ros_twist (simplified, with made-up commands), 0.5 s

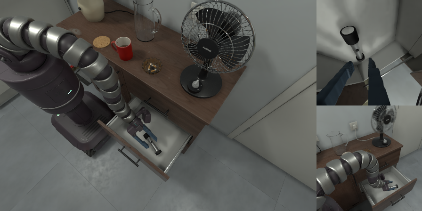R 664 158 102, 73 8 -68, 24 90 36, 55. Camera 852 -67 1109, -28 38 -88, 80 61 1

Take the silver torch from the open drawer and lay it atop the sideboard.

twist: {linear: {x: 0.047, y: -0.017, z: -0.110}, angular: {x: -0.13, y: 0.18, z: -0.05}}
gripper: {position: 0.047}
